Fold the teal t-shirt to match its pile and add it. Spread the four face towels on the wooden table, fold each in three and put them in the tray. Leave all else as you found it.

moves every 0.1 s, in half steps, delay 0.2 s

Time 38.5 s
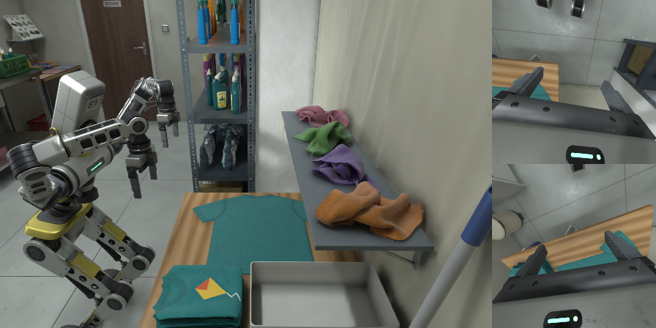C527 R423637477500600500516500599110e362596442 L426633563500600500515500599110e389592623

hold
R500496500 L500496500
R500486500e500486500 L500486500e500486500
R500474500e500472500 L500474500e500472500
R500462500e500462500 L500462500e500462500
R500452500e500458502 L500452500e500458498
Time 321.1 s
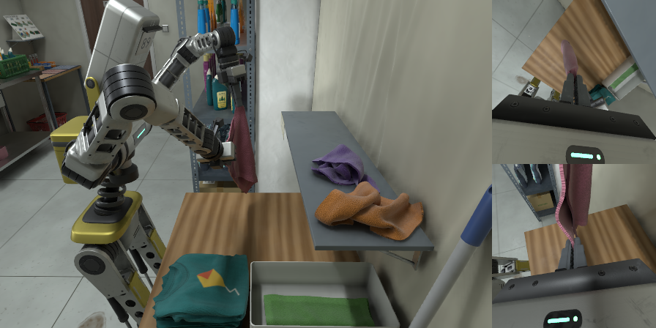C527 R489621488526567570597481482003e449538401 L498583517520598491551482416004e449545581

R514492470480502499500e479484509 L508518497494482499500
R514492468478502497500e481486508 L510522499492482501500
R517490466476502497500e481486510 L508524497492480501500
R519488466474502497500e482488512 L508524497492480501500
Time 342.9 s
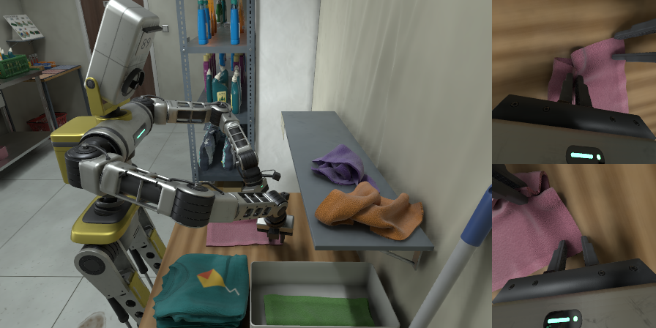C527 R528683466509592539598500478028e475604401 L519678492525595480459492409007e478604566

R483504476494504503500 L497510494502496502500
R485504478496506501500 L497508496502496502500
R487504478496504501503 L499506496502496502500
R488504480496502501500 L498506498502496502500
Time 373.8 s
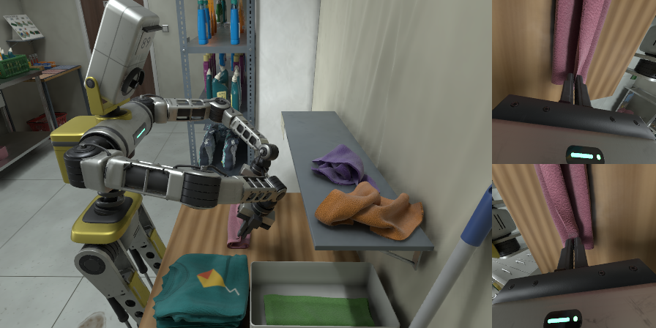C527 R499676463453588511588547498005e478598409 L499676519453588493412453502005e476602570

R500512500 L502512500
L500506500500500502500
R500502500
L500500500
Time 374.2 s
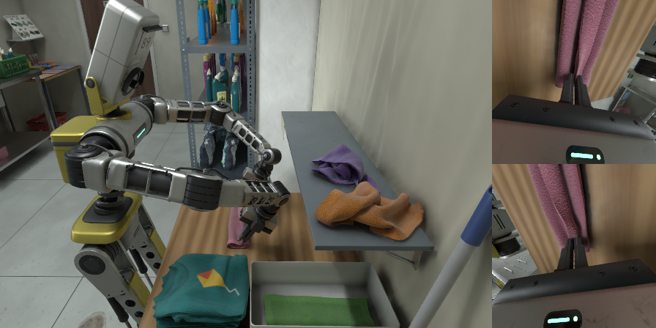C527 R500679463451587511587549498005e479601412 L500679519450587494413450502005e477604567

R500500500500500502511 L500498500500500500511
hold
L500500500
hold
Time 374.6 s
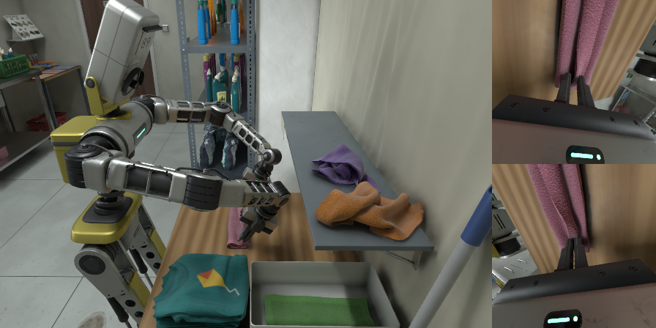C527 R500679463451586511587550498016e479602412 L499679519450586494414450502016e477604567

hold
R504500501501500496500 L504500501501500496500
R510500499501500492500 L510500499501500492500
R516500498500500488500 L516500498502500486500
R520500501500500486500 L520500499502502482500
R522498501500500484500 L524498499502502482500
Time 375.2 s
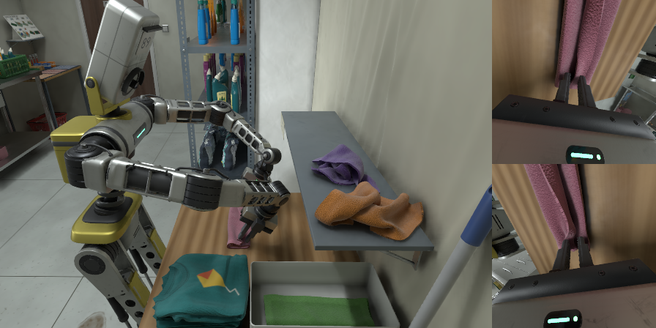C527 R501679463453587511588548498016e479601412 L500679519452588494412452502016e477604567

R522498499500500484500 L524498499502500482500
R522498499500500484500 L522500499503500480500
R520498501500500484500 L522500499501502480500
R516498500500500486500 L518498498500502486500
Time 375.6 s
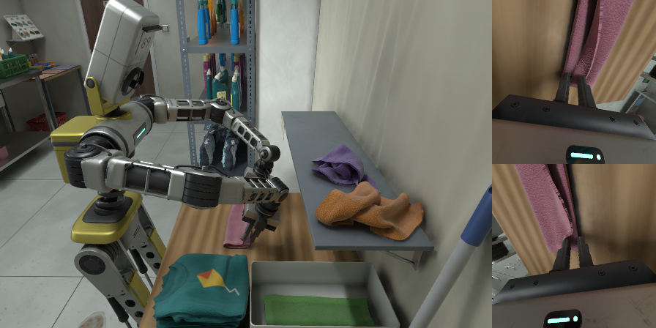C527 R506679463463592511593537498016e479599411 L505679518464593496407464502016e477602568

R512498500499500490500 L512498500501500490500e502486500
R508492499497504490500e501480496 L506498499501498492500
R504484499496508487504 L502494498501498494500
R502474498496512483500 L502492502499498492500
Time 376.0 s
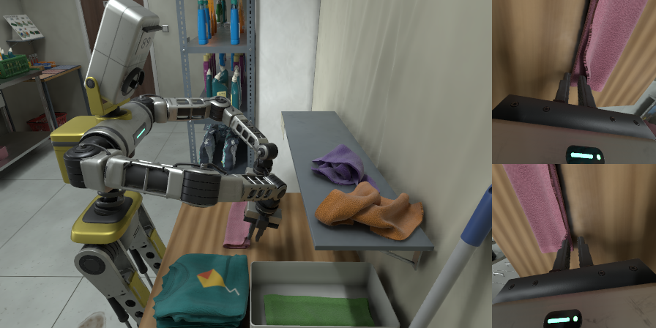C527 R509678463472595511596528498016e478597409 L509678518474597497403474502016e477599569

R502474498494516483500 L502490500499498490503
R502478498494522487500 L502488500500498488500
R498486500495530493505 L502486500502498488500
R496490499494534497500 L502486498500498488500
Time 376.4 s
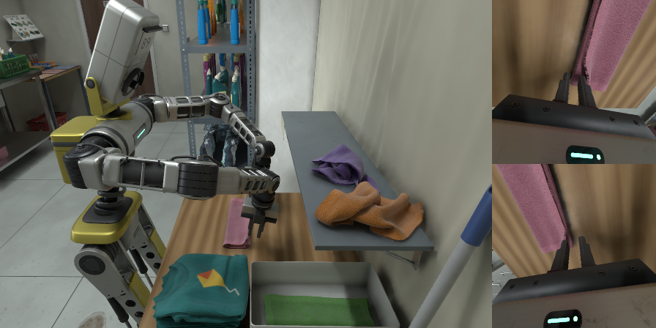C527 R510674463485598509598516489020e478589406 L510677518481598496402481501019e476597571

R494490499496534497500 L502484498500496488500
R494490499496534497500 L502484500499494490500
R492490499496534497504 L500484500497492494504
R490490499494534499500 L498484502497490496500
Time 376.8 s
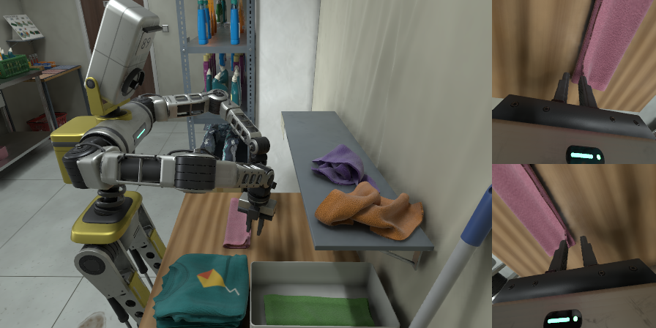C527 R509671463491599508593512465025e477585405 L510674518491599496400491499019e475594574

R488492498494534499500 L496482501497488496500
R488494498496534499500e497478504 L492482501494488497500
R488494498496534497504 L492482503494488497503
R488494498496534497500 L492482503494488497500
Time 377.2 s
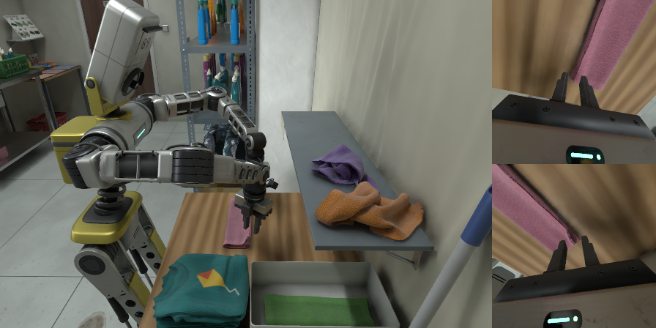C527 R508669462494600507583509445029e476581404 L510671518495600494400494493023e473592578

R484496498496534499500 L490482503497488496500
R484496498496534499500 L487484504497488496500
R482496498494534497505 L485482506494488497500
R480496499494536497500 L485480506494488497500
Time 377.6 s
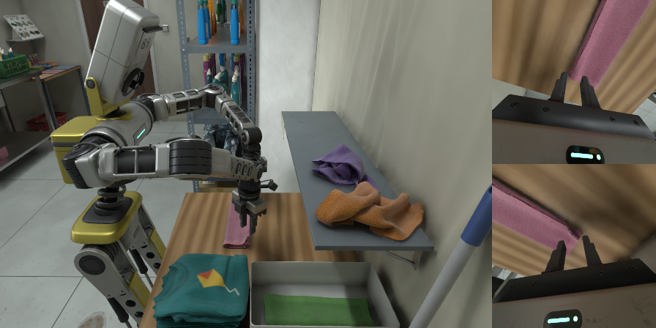C527 R505668462497600505566506425033e475577405 L508667518498599489401497484026e470590582

R480498499496534499500e498492500 L483480506496488497504
R482498498496532499500e498496498 L485482506496490497500
R482500498496528499500 L487484504496490497500
R484500500496522497500 L489488505496492497500
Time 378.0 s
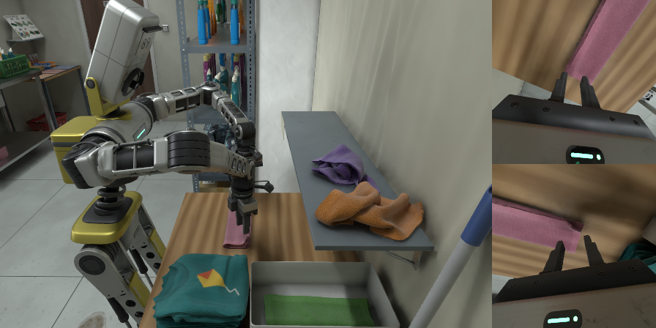C527 R500667462499600502542502409038e475574405 L504662520503599486404499474026e467588587

R488500498498516498503e499502496 L489490505
R494500499500510500500 L494494501498498500500
hold
hold
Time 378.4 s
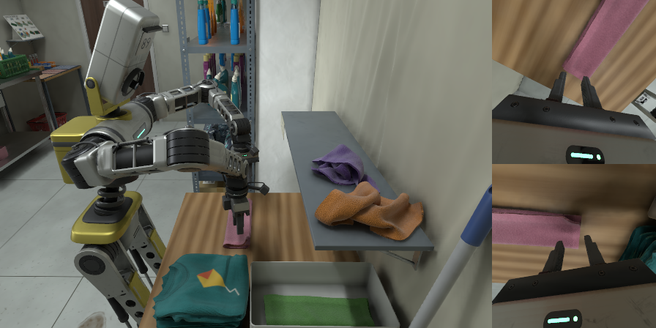C527 R497667461501600500525499403041e474573405 L502659521505599484405500468030e463587590

hold
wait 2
R500504502502504500500
R498508502506510501500
R498516502510516501500
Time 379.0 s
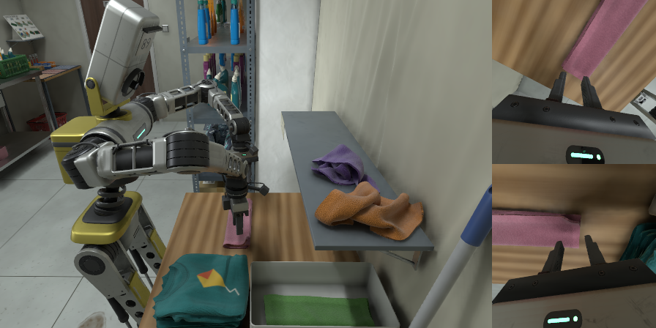C527 R497667461500600500523500403041e474573405 L502659521505598483405500468030e463587591

R497524504512520502500
R497530506514522502500e499532478
R497532506514522502500e498544471
R498536502512520502500
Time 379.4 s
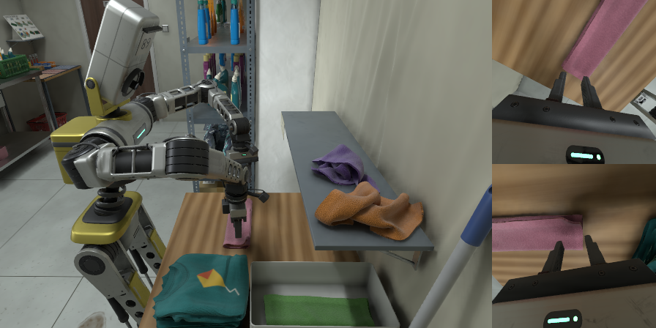C527 R496671462500600508511507401041e474576402 L502659521505598483405500468030e463587591

R500540502508514499500
R500536502
R502526500
R502518500
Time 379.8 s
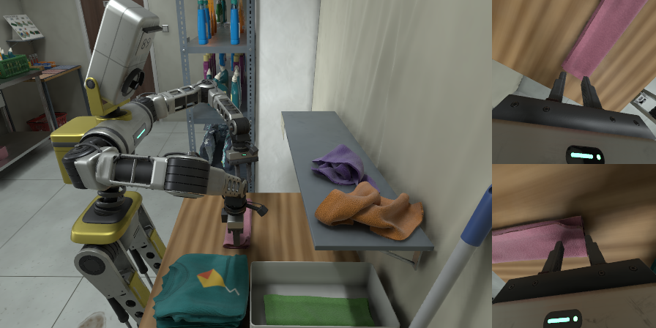C527 R496679463501599515498515401041e474584398 L502659521505598483405500468030e463587591

R500514500500500500497
R500510500
hold
hold
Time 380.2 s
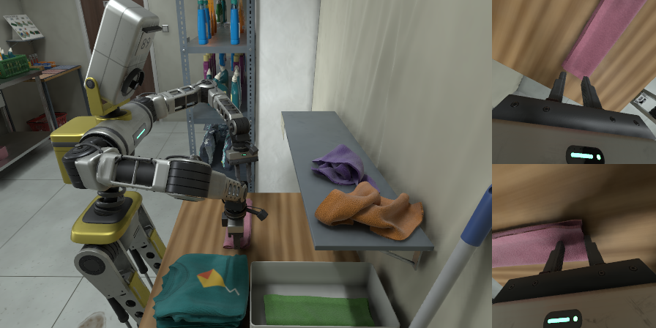C527 R496682463501599515498515401038e475587399 L501659521505598483405500468030e463587591

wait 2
R500508502502500500496
R499508504502500500490
R499508504500500502500
R499506506500500502496
R499506508
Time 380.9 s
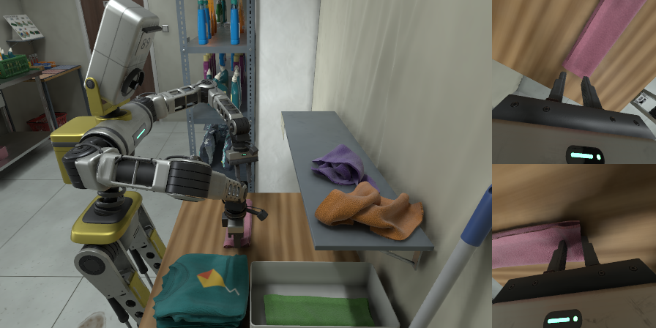C527 R496682463501599515498515401028e475587399 L501659521505598483405500468030e463587591

R497506506500500500494
R497506506
R497504506500498500495
R499504506
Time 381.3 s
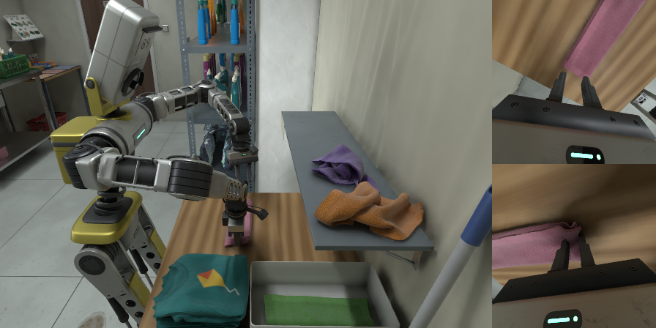C527 R496682464501599515498515401019e475587400 L501659521505598483405500468030e463587591

R499504506500500502493
R499504508500500502493
R499504508500500500495
R499504506500500500495
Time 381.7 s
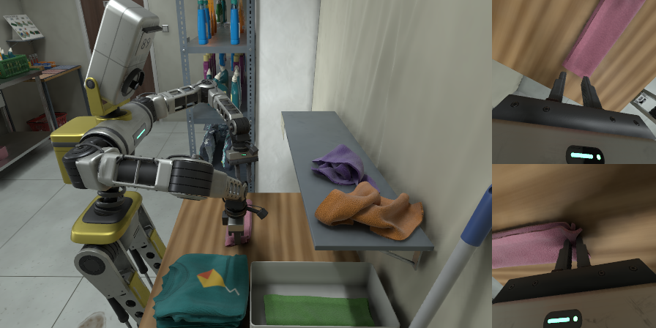C527 R496682465501599515498515401010e476587401 L501659521505598483405500468030e463587591

hold
hold
R498496502
R498488502
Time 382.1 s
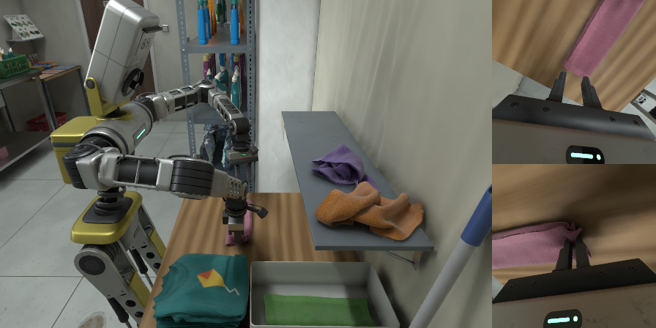C527 R496682466501599515498515401009e476587402 L501659521505598483405500468030e463587591

R500480502
R499472504
R499464504
R499460504
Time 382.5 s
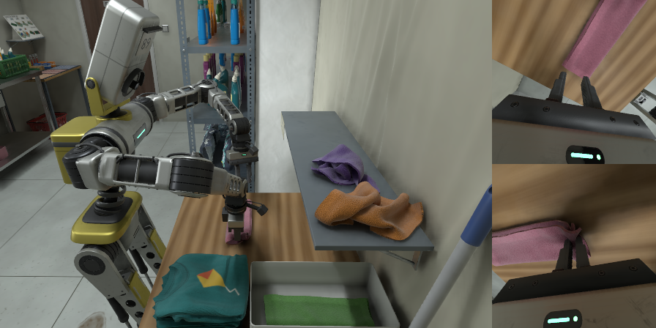C527 R496679467501599515498515401009e476586401 L502659521505598483405500468030e463587591

R499462504498498500500
R499462504494498501500
R501462506490498501500
R501462506490498501500
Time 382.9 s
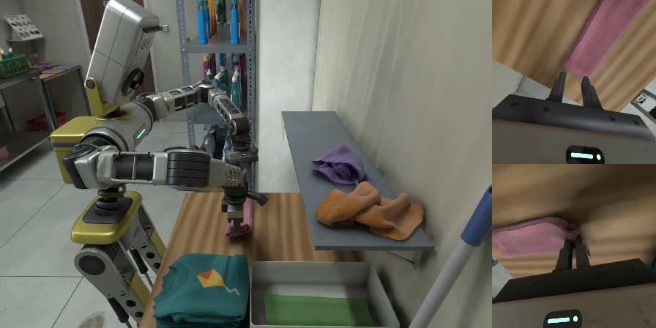C527 R496671467501599514498514401009e475581400 L502659521505598483405500468030e463587591

R499462506488498500500
R499462506488498500500
R501466506490498499500
R501470504492498499500e498472518
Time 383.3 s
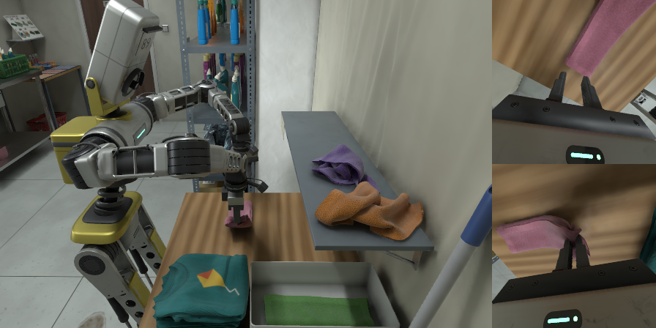C527 R496664469500600507499507400009e475576404 L502659521505598483405500468030e463587591

R499474504492498501500e500478518
R499482504494498501500e500488514
R500492502
hold
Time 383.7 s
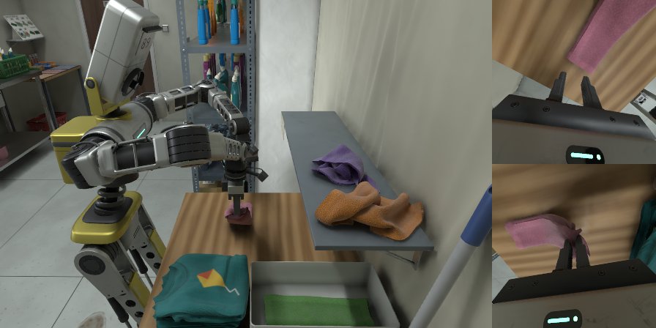C527 R496656470500600500501500400009e475571408 L501659521505598483405500468030e463587591

hold
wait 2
R500490500498498500500 L497494504500496500500
R498480500 L493486507498494498500
R498468500 L489478509496492497500
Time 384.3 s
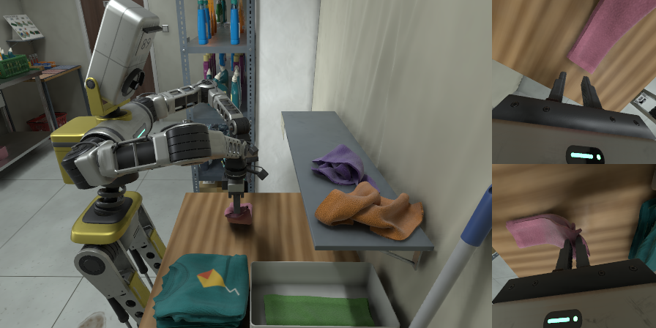C527 R496656470500600500501500400009e474570408 L502659521505598483405500468030e463587591

R498462500500498500500 L487472510496490497503
R498456498 L485468510496488499500
R497452496498498500500 L485466510496488499500
R497452496498496500500 L487462508496488497500
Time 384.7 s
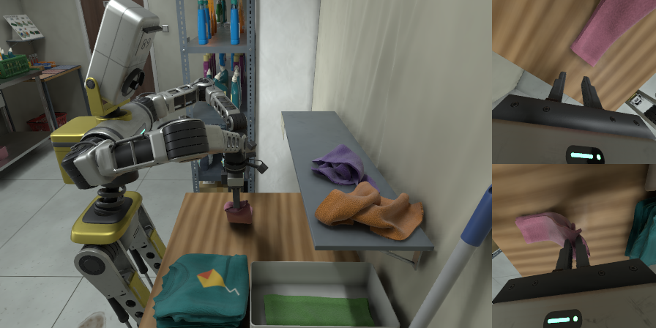C527 R496650470500600500503500400008e473567407 L499654523508598481407500462033e460586594

R497452496500496500500 L487462508496486497500
R497452494500494500500 L489464509496486497500
R499450494500490500500 L491464505494488497500
R499450490498486502500 L494464503494488497500e480484512
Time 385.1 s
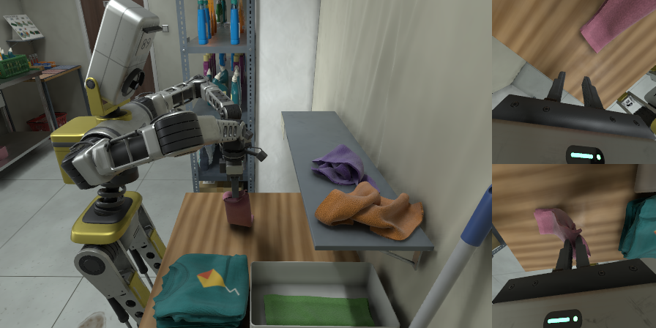C527 R495639469500600500504500400008e470563405 L496646525511597480412500453033e454584598

R498450486498486502500 L493464505496486497500
R496450483500486500500 L494464503496486497500
R496450483500484500500 L496464501496486497503
R496452481500484500500 L500462500494488497500
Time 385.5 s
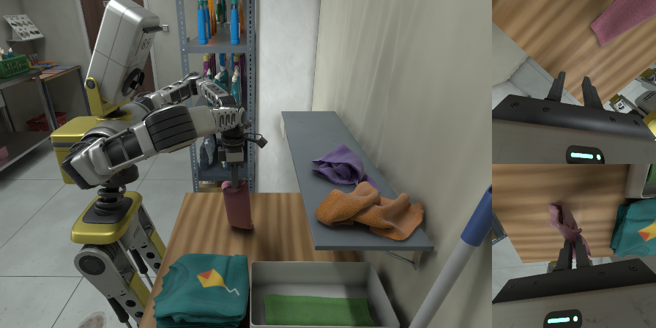C527 R495628467500600499513499401008e467559402 L495639526516596477417501445033e450581601

R497454479500486500500 L502462498494488497500
R497456477500486500500 L502462498495488495500
R497458477500484500500e482486485 L504458497495488493504
R497462479498484502500 L507456493495490493500
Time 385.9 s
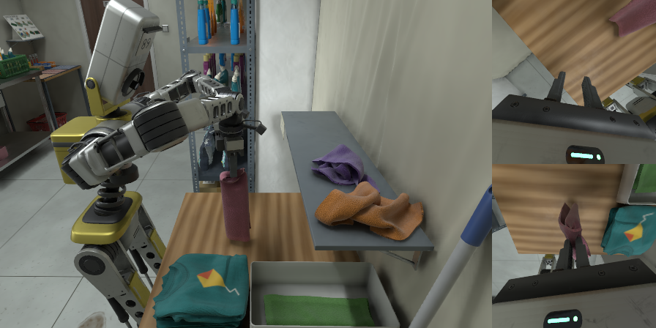C527 R494618463500600500524500403008e464556398 L494630526520595475423500437033e447580602

R499466480498484500500 L509456491495490493500
R501468478500484500500 L509456489495490493500
R501466476500482500500 L510454487493488493500
R503466474500482500500 L512452485493488493500
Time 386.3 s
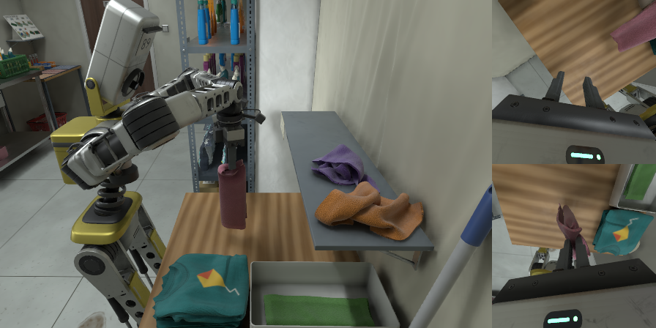C527 R493609458500600499535499406008e460554394 L496621525527593474428501431037e446577602

R505468474500482500500 L514452484495490493503e505474491
R505472474500482500500 L515456482495490493500
R508474473498482500500 L515458482495488493500
R508476473498482500500 L515458482493488493500
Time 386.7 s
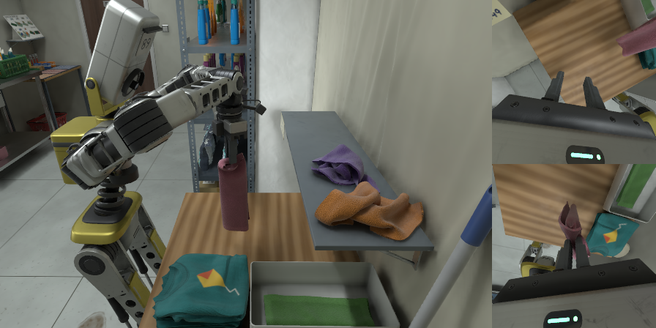C527 R494602453500600500546500411008e457554391 L498611522534590472434501425040e447573600

R508480473500482500500 L515460480493490493500
R508486473500482500500 L517462480495490493500
R508490473498482500500 L517466480495490493500
R508494473498484498500 L515470480495490491500
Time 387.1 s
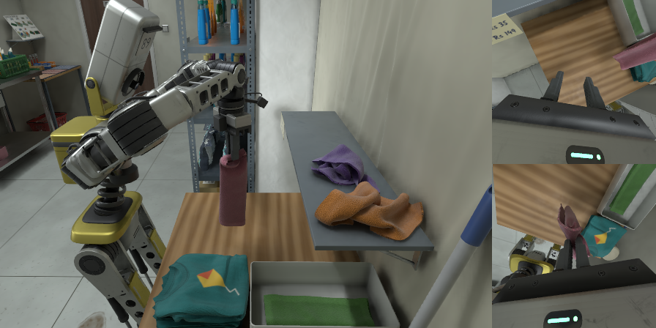C527 R495597447501600500558499418008e456554388 L501602518541587471441501419040e449569598

R510496473499484496500 L517474480493488491503
R510496473497484494500 L517478478493488493500
R509496475497484494500 L515482478495492495500
R507496475497482494500 L515486480499494496500
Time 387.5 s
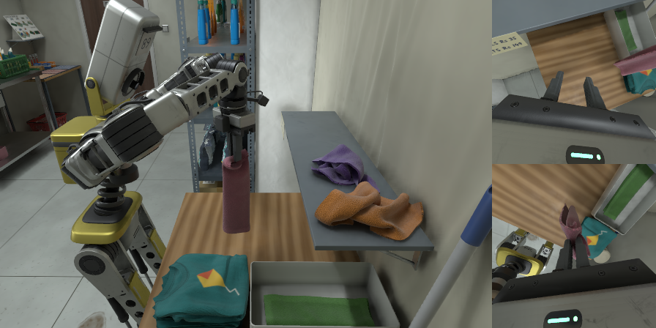C527 R497595441502600499567498426008e454556385 L505595513548583471448500415041e452565594

R510498473497482494500 L515488480499494496500
R510498473497484494500 L517490478
R510498473497484496500 L517490476498496498500e513482476
R512498473497484496500 L518492474e514480474
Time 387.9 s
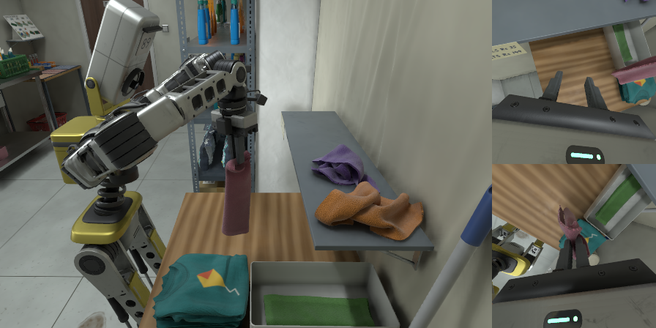C527 R499594436507600498575493434008e452557381 L508592509552581472452500412043e455562590

R512498473499484494500 L518490472500496498500
R511498475499482494500 L518490472500496498500
R512496473497482494500 L520490470498496498500
R512496473497484494500 L520492470498496498500
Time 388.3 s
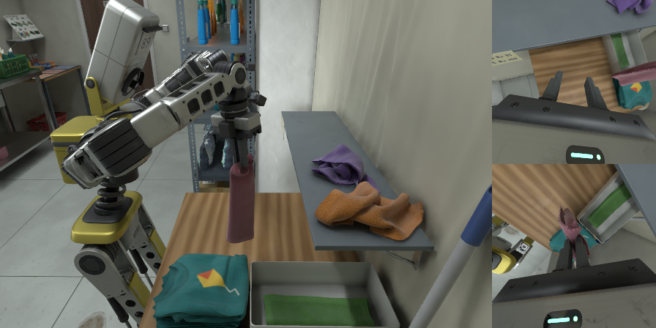C527 R501594430511599497582489443008e450559378 L511590504554580472455500411043e458559584

R512498473497484494500 L520492468498498498500
R512498471497484494500e485504488 L521492466498498498500
R514498472497484494500 L523492467499496496500
R514498472499484494500 L523494467
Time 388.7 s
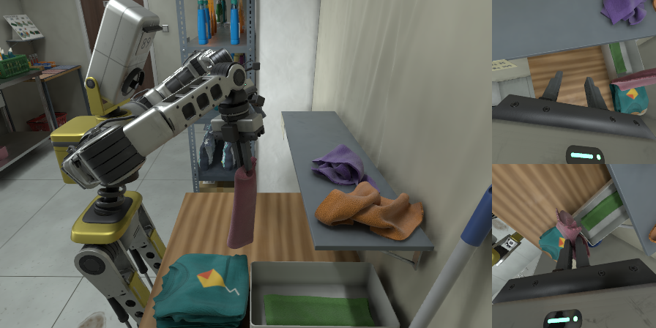C527 R504593424516599497588484455008e448561375 L516588496556579474457500409043e462556578

R512498469499484494500 L523494465500496498500
R514498470497484494500 L523494463500496498500
R514500470497484494500 L523494461498496498500
R514500470497482494500 L525496461498496498500
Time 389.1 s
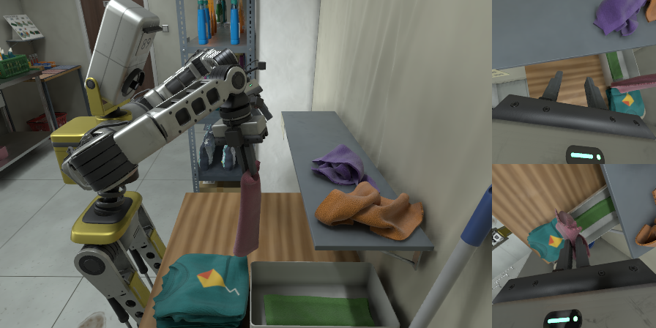C527 R506593418520598498591480465008e445563372 L521586490558578474459500409043e466555570

R514498468497482494500 L525496461498496498500
R515500466497484494500 L526496459498496498500
R515502464495486493500 L526496459498496498500
R517504462495486493500 L528496459501496496500
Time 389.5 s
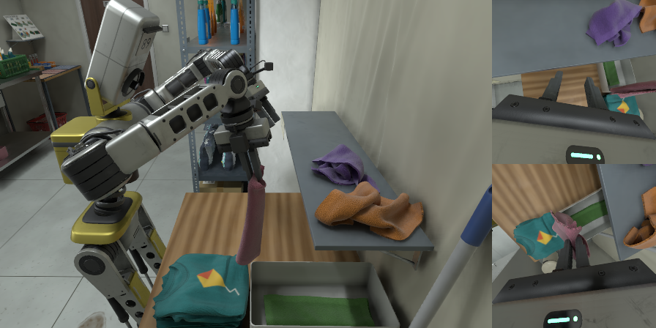C527 R510593410525597499594475479008e443565369 L527585480560577476463500407043e469554560

R519506462495484491500 L528496459
R517508464495486491500 L526498459498498498500
R515508466495488493500 L523498463498498498500
R514506474497490496500 L518498472498498498500
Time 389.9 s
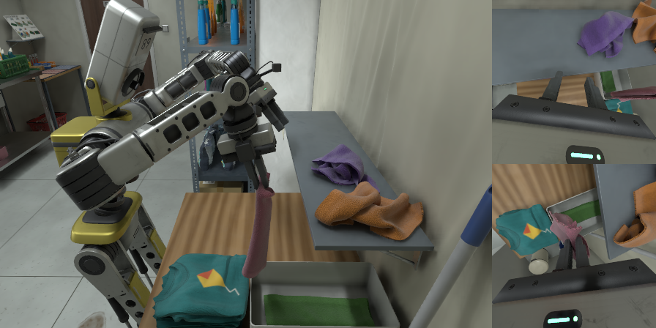C527 R514594402530595499595470490008e440568367 L532584471562576478465501406043e472554549

R509504479499492496500 L513500479498498498500
R506502489 L508500489
hold
hold
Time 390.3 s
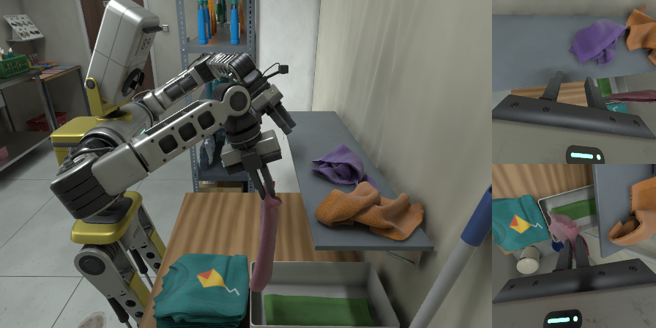C527 R516595396534594499594466497008e439571365 L536584465563575478467500406043e473555542

hold
L500500500
hold
hold
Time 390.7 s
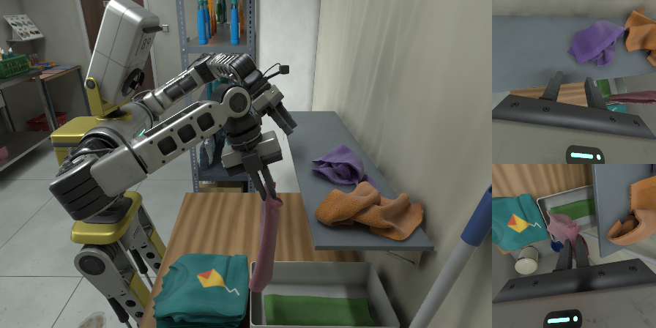C527 R517595396534594499594465498008e438571365 L537584464563574478467500406043e473555541

hold
hold
hold
hold
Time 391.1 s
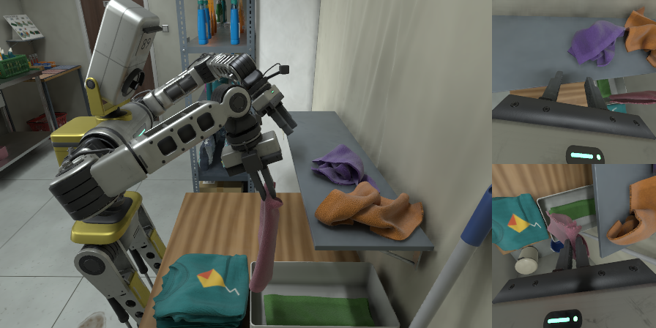C527 R517595396534594499594466498008e438571365 L537584464563574478467500406043e473555541

hold
hold
hold
hold
